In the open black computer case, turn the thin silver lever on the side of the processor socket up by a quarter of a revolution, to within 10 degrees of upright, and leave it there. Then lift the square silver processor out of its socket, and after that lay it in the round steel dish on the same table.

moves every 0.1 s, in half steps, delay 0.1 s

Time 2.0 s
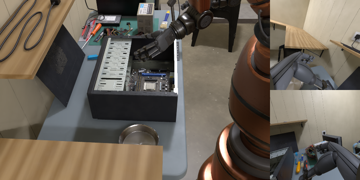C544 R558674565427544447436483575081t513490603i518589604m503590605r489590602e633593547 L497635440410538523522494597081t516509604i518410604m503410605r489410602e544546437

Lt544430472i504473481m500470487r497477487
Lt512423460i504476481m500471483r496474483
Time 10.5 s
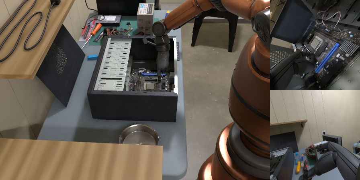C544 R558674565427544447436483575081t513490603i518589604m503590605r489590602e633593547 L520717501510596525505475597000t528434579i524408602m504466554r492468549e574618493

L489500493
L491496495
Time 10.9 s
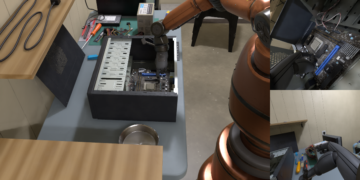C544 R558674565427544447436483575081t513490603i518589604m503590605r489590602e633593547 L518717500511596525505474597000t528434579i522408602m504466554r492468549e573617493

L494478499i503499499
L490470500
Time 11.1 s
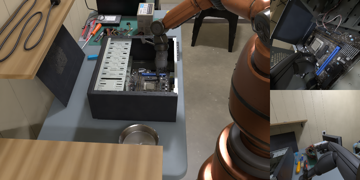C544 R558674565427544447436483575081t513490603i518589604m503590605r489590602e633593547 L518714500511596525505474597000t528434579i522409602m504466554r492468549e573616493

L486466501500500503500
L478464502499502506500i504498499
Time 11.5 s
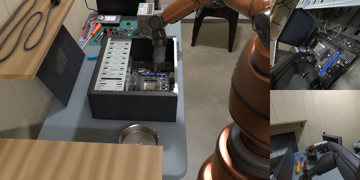C544 R558674565427544447436483575081t513490603i518589604m503590605r489590602e633593547 L514707501508597525505475597000t528434579i525408602m504466554r492468549e573611493

L467480503501500504500
L467486503501500507500i501499500
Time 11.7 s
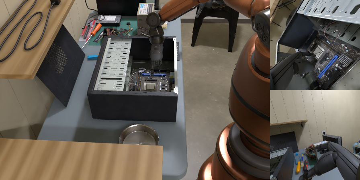C544 R558674565427544447436483575081t513490603i518589604m503590605r489590602e633593547 L510705501506597525506474596000t528434579i526408602m504466554r492468549e571611493

L471492502i500499500
L478496502
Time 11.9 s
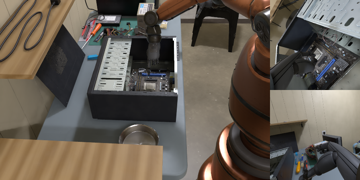C544 R558674565427544447436483575081t513490603i518589604m503590605r489590602e633593547 L508704501504597525506475596000t528434579i526407602m504466554r492468549e570611493

L484498499i499500500
hold
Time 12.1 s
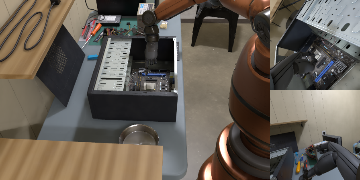C544 R558674565427544447436483575081t513490603i518589604m503590605r489590602e633593547 L505704501504597525506475597000t528434579i526407602m504466554r492468549e567612492

Li499500499
Li500499499
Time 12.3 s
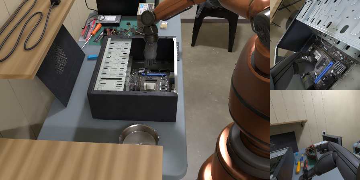C544 R558674565427544447436483575081t513490603i518589604m503590605r489590602e633593547 L505704501504597525506475597000t528434579i525408602m504466554r492468549e567612492

hold
Li499500500
Lt500506507i498501501
Lt497524521i494502502m501499503r500500501
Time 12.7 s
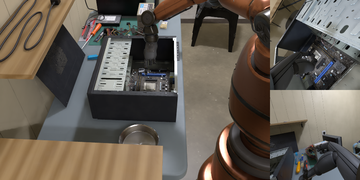C544 R558674565427544447436483575081t513490603i518589604m503590605r489590602e633593547 L505704501504597525506475596000t528434579i524407601m504466554r492468549e567612492

Lt493548527i493503502m501499504r500499503
Lt487566519i492503502m501498507r500499505
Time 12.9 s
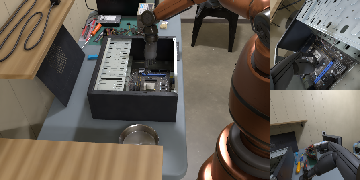C544 R558674565427544447436483575081t513490603i518589604m503590605r489590602e633593547 L505704501504597525506475596000t527445592i521408603m505466555r492468550e567612492

Lt489551508i494503501m500499505r500498505
Lt491535498m500498504
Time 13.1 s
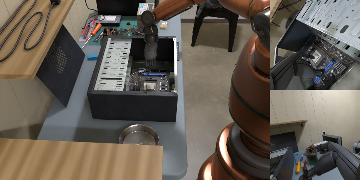C544 R558674565427544447436483575081t513490603i518589604m503590605r489590602e633593547 L505704501504597525506475596044t518494607i515410604m505465560r492467554e567612492

Lt495517496i498501500m500499502r500499502
hold
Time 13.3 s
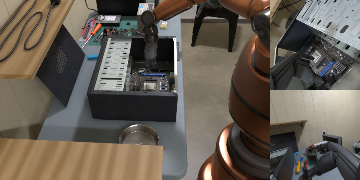C544 R558674565427544447436483575081t513490603i518589604m503590605r489590602e633593547 L505704501504597525506475596057t514507605i513411604m505464562r492466555e567612492

hold
hold
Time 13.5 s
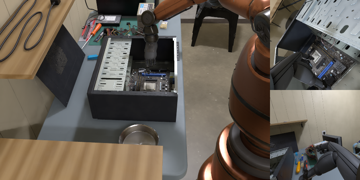C544 R558674565427544447436483575081t513490603i518589604m503590605r489590602e633593547 L505704501504597525506475596060t513510603i513411604m505464562r492466555e567612492

hold
L504500489497500502500t500494501i499506501
L512502476492500506500t500488498i499515494
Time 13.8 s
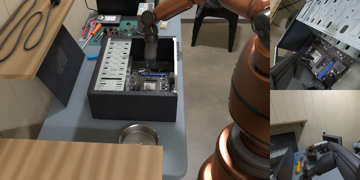C544 R558674565427544447436483575081t513490603i518589604m503590605r489590602e633593547 L505704501504597525506475597061t513511603i513411604m505464562r492466555e568612492

L513506465488500507500t500485492i500517489
L508510455485500507500t500486488i501513487
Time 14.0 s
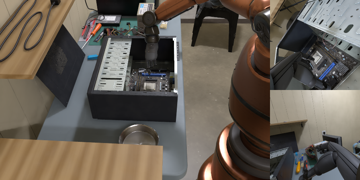C544 R558674565427544447436483575081t513490603i518589604m503590605r489590602e633593547 L506704498502598521507478597046t513502603i512423603m505464562r492466555e571612493

L503514452484500505500t500489489i501508492
L499518453484500505500t500495494i500503497
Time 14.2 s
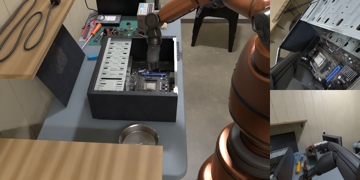C544 R558674565427544447436483575081t513490603i518589604m503590605r489590602e633593547 L507706493499599516508484598033t513493595i513431593m505464562r492466555e573614493

L497524457485500507500t500496497i500503499
L496530462485498507500
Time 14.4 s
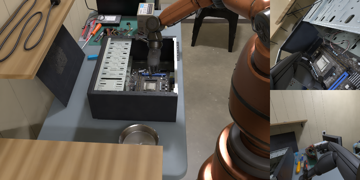C544 R558674565427544447436483575081t513490603i518589604m503590605r489590602e633593547 L507708487497599510508490599029t513489592i513433592m505464562r492466555e574617493

L498536471485498507500t500497499i500501500
L498538481488500507500
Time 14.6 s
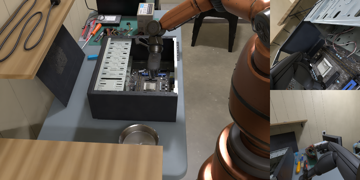C544 R558674565427544447436483575081t513490603i518589604m503590605r489590602e633593547 L506712483495600504507496600027t513488591i513434591m505464562r492466555e574622492

L498534491492500503500t500499500
L499526496
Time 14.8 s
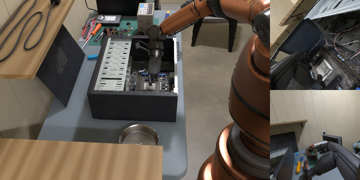C544 R558674565427544447436483575081t513490603i518589604m503590605r489590602e633593547 L506716482493600500508501600025t513487591i513434591m505464562r492466555e573626491

L498520497498500501500
L499514498
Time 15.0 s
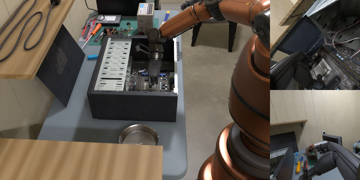C544 R558674565427544447436483575081t513490603i518589604m503590605r489590602e633593547 L506718481493600499507502600025t513487591i513434591m505464562r492466555e572628490

hold
L500502500
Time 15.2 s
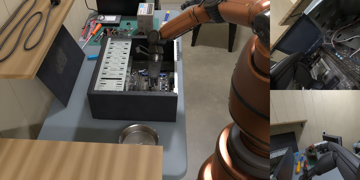C544 R558674565427544447436483575081t513490603i518589604m503590605r489590602e633593547 L505720481492600499507502600025t513487591i513434591m505464562r492466555e572629490

L500500500
hold
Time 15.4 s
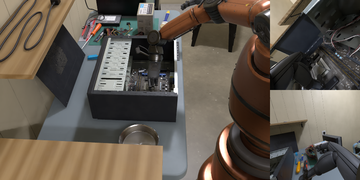C544 R558674565427544447436483575081t513490603i518589604m503590605r489590602e633593547 L505720481492600499507502600025t513487591i513434591m505464562r492466555e572629489

hold
L502502499
L502506499
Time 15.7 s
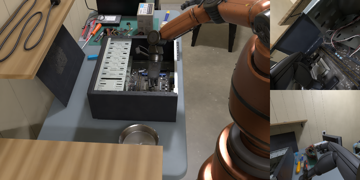C544 R558674565427544447436483575081t513490603i518589604m503590605r489590602e633593547 L505720481492600499507502600025t513487591i513434591m505464562r492466555e572629489

L502508499
L500506497
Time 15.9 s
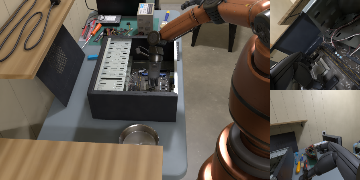C544 R558674565427544447436483575081t513490603i518589604m503590605r489590602e633593547 L506721481492600499507502600025t513487591i513434591m505464562r492466555e572630489

L500506500
L500508500
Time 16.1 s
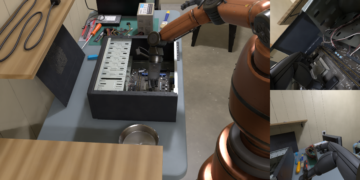C544 R558674565427544447436483575081t513490603i518589604m503590605r489590602e633593547 L506722481492600499507502600025t513487591i513434591m505464562r492466555e572630489

L500508500
L500500500
